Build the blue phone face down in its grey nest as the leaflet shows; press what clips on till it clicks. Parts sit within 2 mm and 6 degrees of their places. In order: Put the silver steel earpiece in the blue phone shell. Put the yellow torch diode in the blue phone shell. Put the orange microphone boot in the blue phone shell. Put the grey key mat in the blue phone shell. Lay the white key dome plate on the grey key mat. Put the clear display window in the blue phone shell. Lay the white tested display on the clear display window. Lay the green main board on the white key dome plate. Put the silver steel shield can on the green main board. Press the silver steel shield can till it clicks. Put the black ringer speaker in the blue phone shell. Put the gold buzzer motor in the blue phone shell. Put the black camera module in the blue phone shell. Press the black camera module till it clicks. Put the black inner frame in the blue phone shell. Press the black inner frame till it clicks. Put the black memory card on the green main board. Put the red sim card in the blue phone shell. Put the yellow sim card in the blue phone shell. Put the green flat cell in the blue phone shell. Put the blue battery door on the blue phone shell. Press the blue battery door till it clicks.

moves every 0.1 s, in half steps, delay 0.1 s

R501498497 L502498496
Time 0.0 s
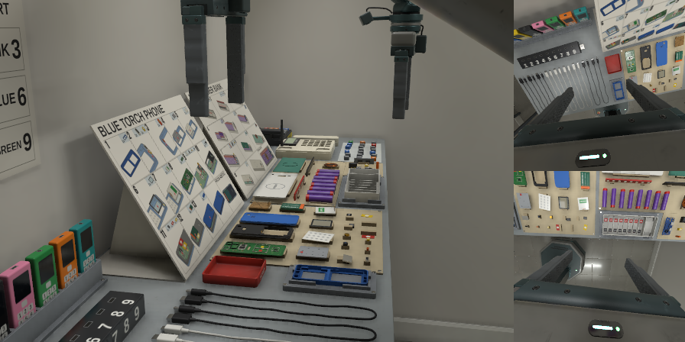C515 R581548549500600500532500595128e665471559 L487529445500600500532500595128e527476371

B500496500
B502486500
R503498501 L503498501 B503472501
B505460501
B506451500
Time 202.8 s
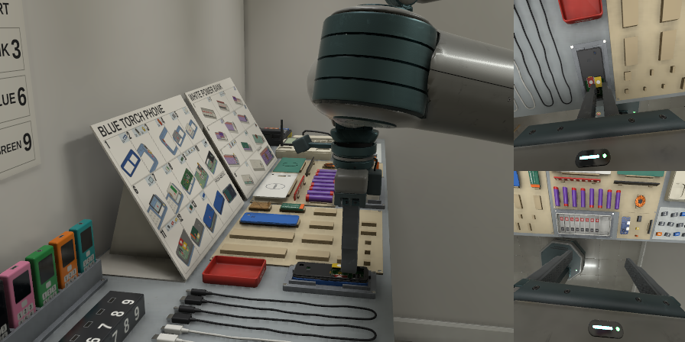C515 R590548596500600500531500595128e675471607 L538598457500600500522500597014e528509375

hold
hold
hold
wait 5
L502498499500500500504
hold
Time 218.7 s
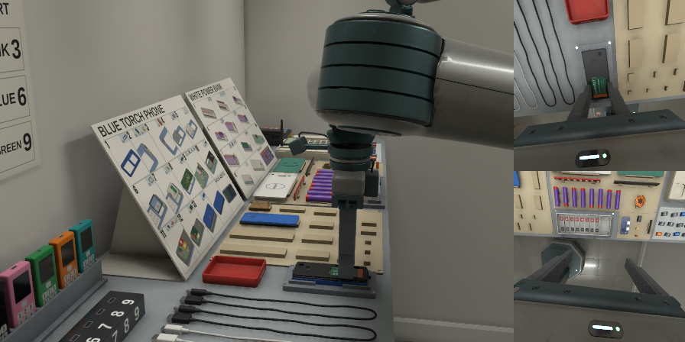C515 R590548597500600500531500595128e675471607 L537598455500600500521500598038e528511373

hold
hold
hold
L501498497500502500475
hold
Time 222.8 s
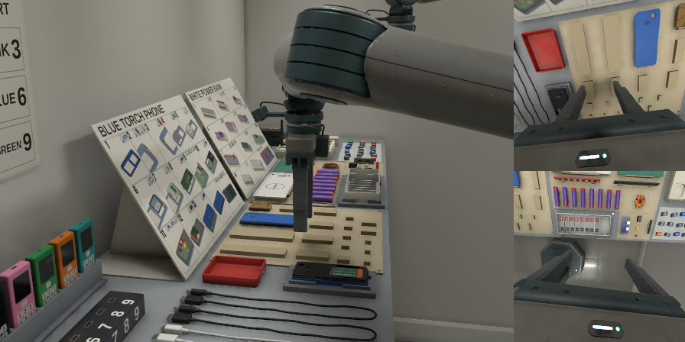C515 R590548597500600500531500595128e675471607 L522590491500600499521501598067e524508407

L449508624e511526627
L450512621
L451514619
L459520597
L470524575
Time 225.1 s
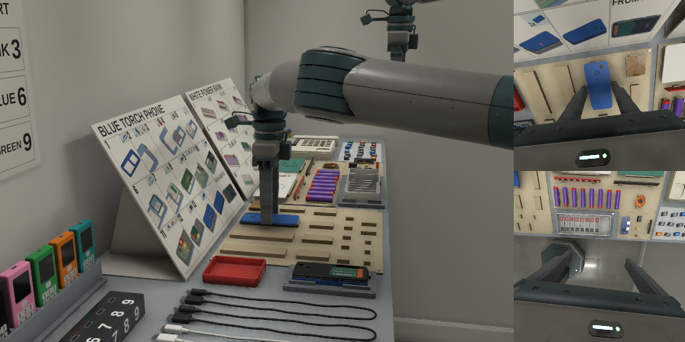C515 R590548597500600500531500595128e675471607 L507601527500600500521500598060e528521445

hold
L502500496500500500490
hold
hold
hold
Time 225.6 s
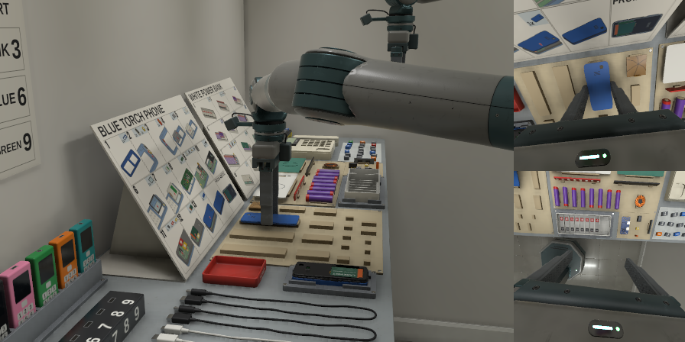C515 R590548597500600500531500595128e675471607 L507601527500600500521500598053e528521445

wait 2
L501496497
L501490497
L502480499
L502472496
L509466479
L515464454
L525466423
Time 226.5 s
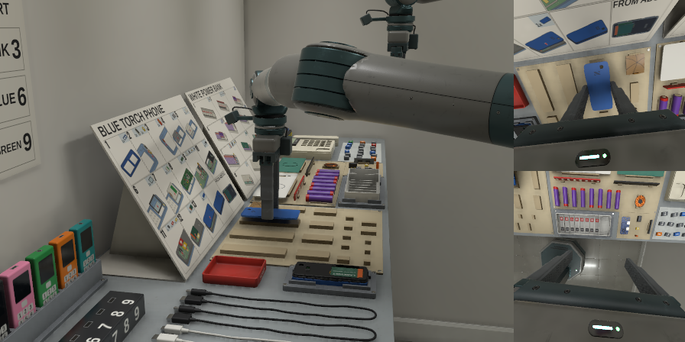C515 R590548597500600500531500595128e675471607 L508597526500600499521501598053e528519444

L533472398
L539476380e479466383
L542482374e483470376
L544486373e489474377
L544490373e494482378
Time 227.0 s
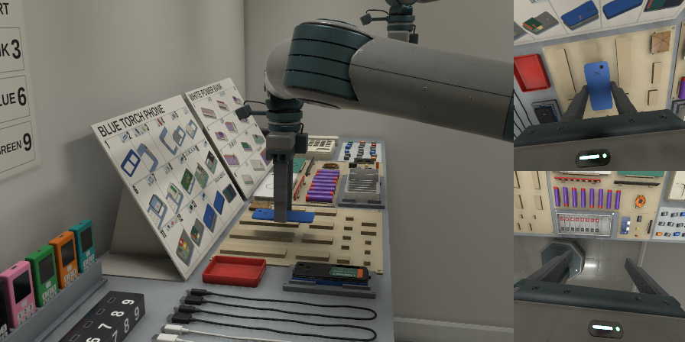C515 R590548596500600500531500595128e675471607 L514592505499600500522500598053e524511423

L544492373e499486383
L543494371e504490380
L543496371e509494379
L541500372e513498379
L542504374e518502379
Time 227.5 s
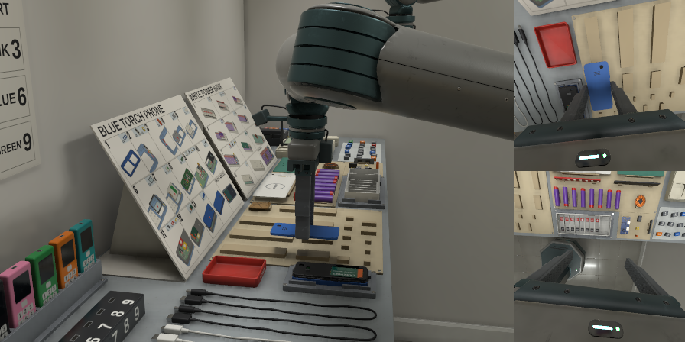C515 R590548597500600500531500595128e675472607 L523591479499600500521500598053e524508398

L541508379499500498500e522506386
L535514397e521510405
L527520419
L518524451
L509526476
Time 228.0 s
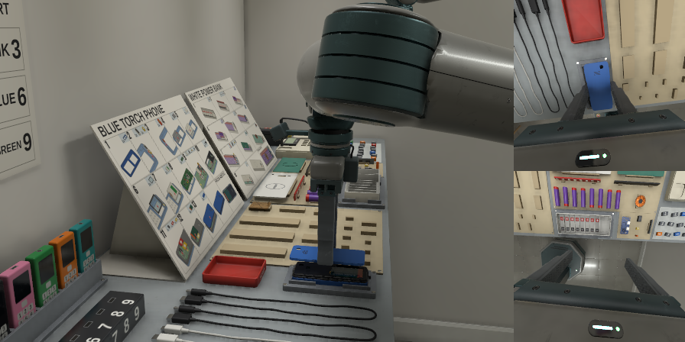C515 R590548596500600500531500595128e675472607 L530593458500600500521500598053e528509376

L504520491
L502514496
hold
hold
hold
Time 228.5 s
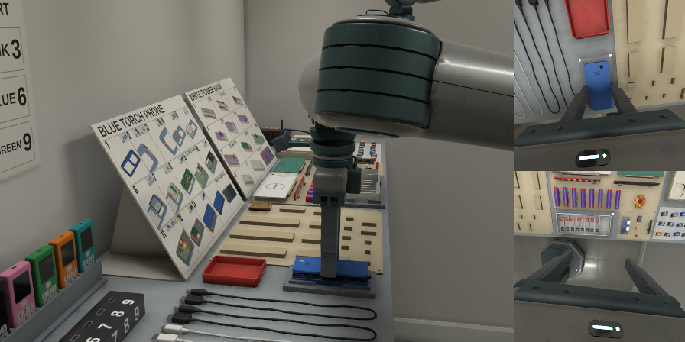C515 R590548596500600500531500595128e675471607 L530597456500600500521500598053e528511373

hold
L502500499
hold
L502502499
L501506497
L501508497
L501508497
L501506497
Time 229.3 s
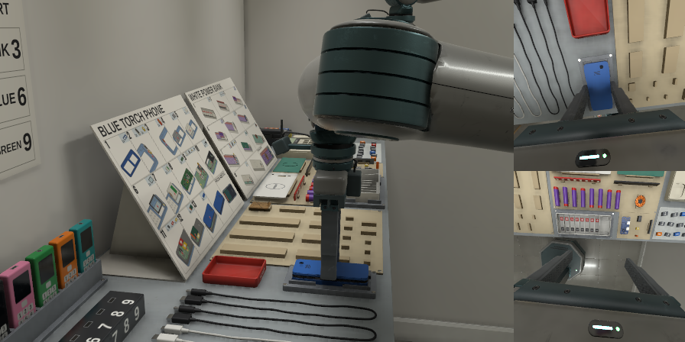C515 R590548596500600500531500595128e675471607 L530598456500600500522500598053e528512374

L502498499
hold
hold
hold
hold
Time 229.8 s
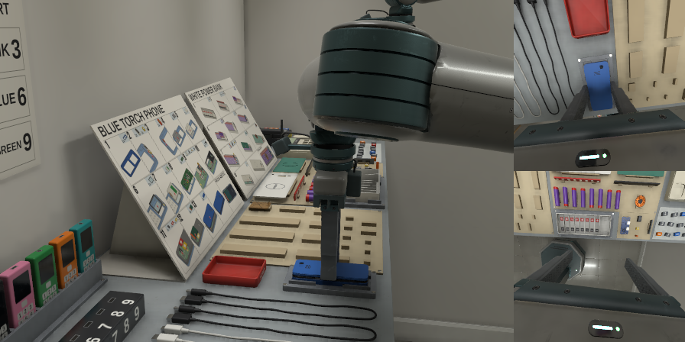C515 R590548596500600500531500595128e675471607 L530598456500600500521500598053e528512374

hold
hold
L501500497500500500510
L501500497500500500507
hold
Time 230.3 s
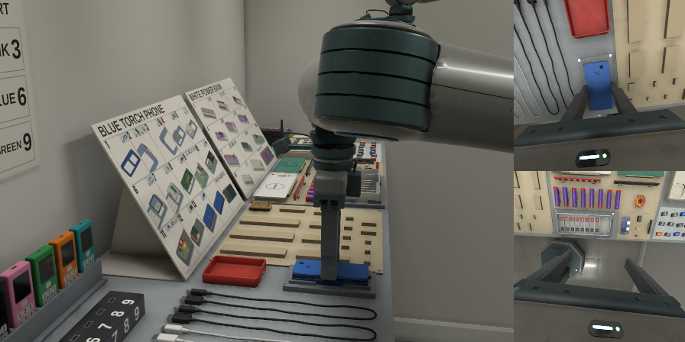C515 R590548596500600500531500595128e675471607 L530598456500600500521500598064e528512374

hold
hold
L502494499
L502488499
L502486499
hold
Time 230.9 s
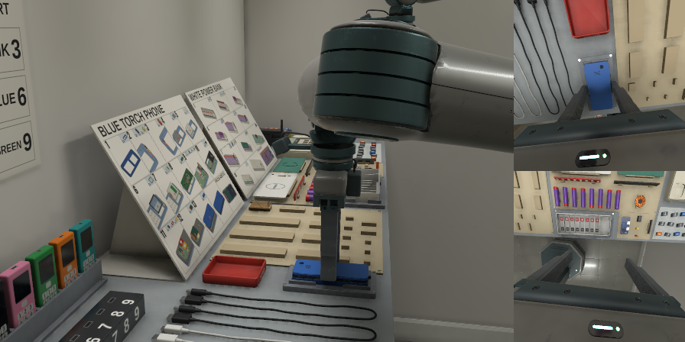C515 R590548596500600500531500595128e675471607 L530598456500600500521500598060e528512374

hold
hold
L501498497500500500460
L501498497500500500460
L501498497500500500460
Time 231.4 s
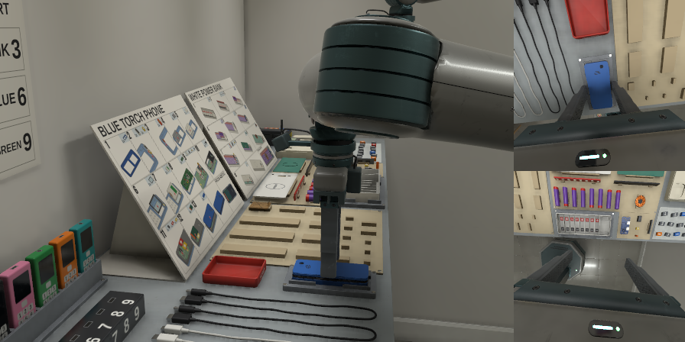C515 R590548596500600500531500595128e675471607 L530597456500600500521500598046e528511373

L502498499500500500483
hold
hold
L502500499
L502504499
L501508497
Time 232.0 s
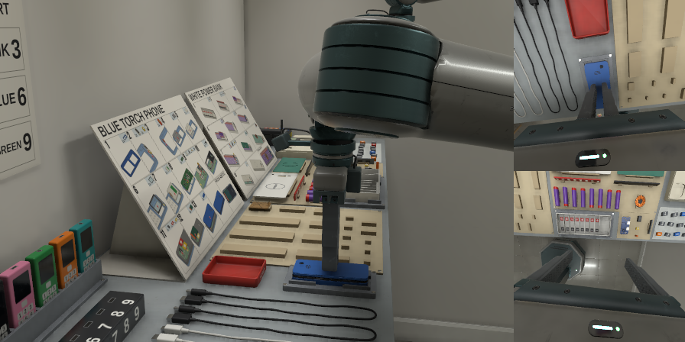C515 R590548596500600500531500595128e675471607 L530597456500600499521501598014e528511374

L501508497
L501508497
L501510497
L501514497
L501516497
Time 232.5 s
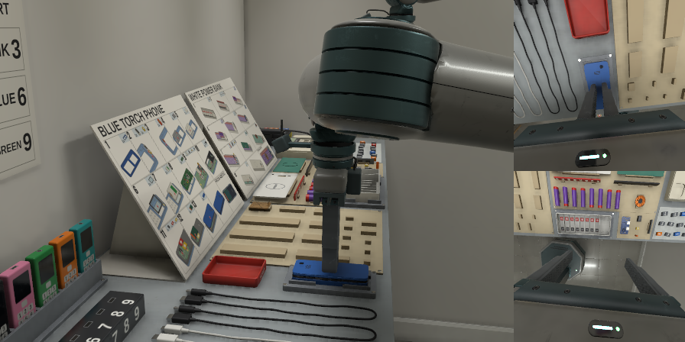C515 R591548596500600500531500595128e675471607 L530597457500600500522500598014e528512374

L501518497
L501520497
L501522497
L501526497
L499500498
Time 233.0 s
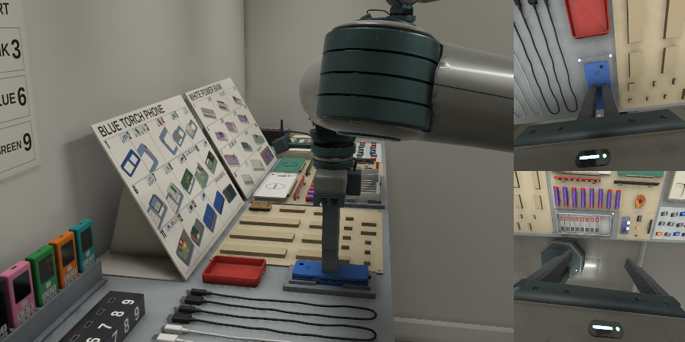C515 R591548596500600500531500595128e674471607 L530598456500600500521500598014e528512374

L501500497
hold
hold
hold
hold
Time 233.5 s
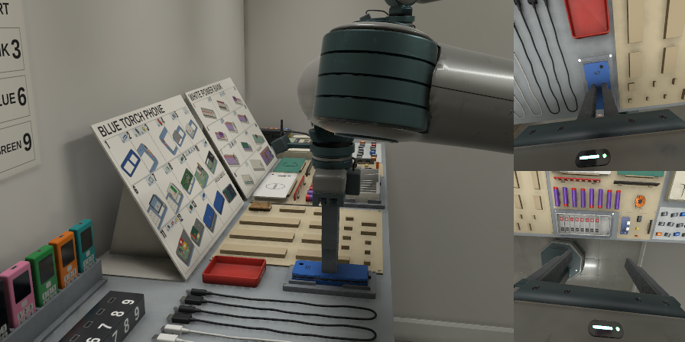C515 R590548597500600500531500595128e674471607 L530598456500600499521501598014e528513374

hold
L502496499
L502492499
L502482499
L505472497
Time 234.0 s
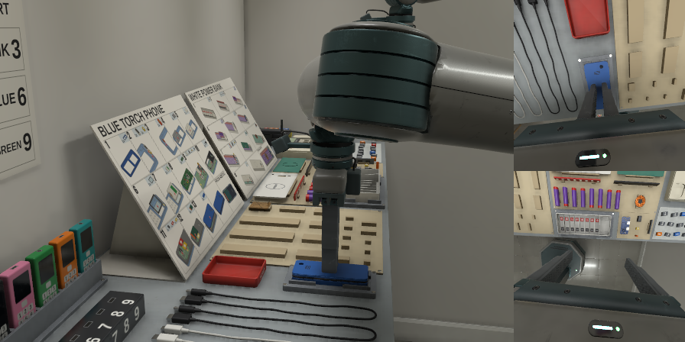C515 R590548597500600500531500595128e675471607 L530597457500600499521501598014e528512374

L516454495
L529438490500500500540
L543416487500500500540e519448485
L554402485500500500539
L552406486
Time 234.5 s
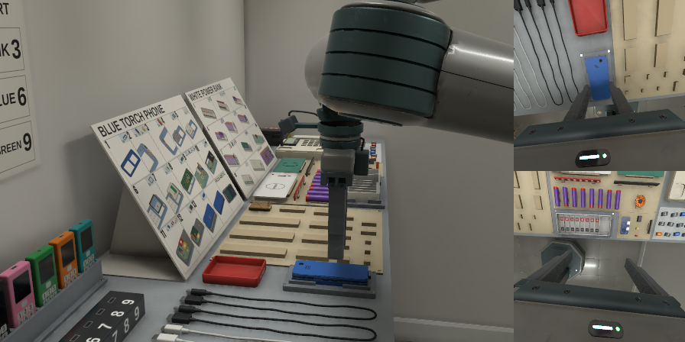C515 R590548596500600500531500595128e675471607 L534588456500600500522500598054e530507372

L546422487
L530450492
hold
hold
hold
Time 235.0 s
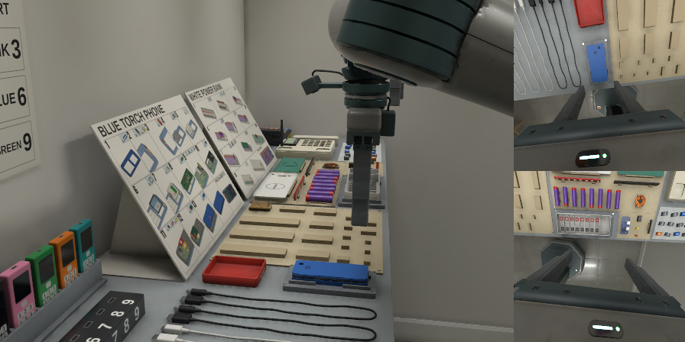C515 R590548596500600500531500595128e675471607 L541573454499600500522500598070e533498370

hold
hold
hold
hold
hold
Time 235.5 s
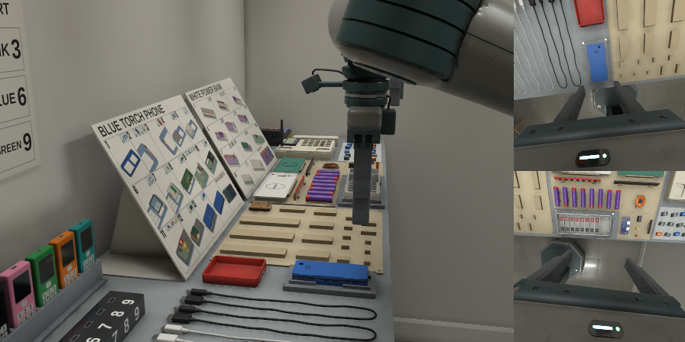C515 R590548596500600500531500595128e675471607 L542573454500600499522501598070e533498370

hold
hold
hold
hold
hold
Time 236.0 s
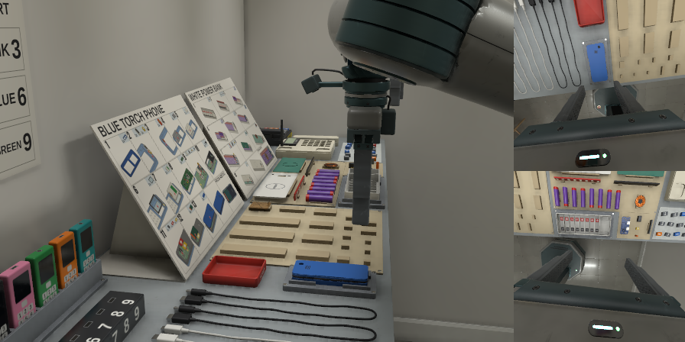C515 R590548596500600500531500595128e675471607 L542573454500600499522501598070e533498370

done
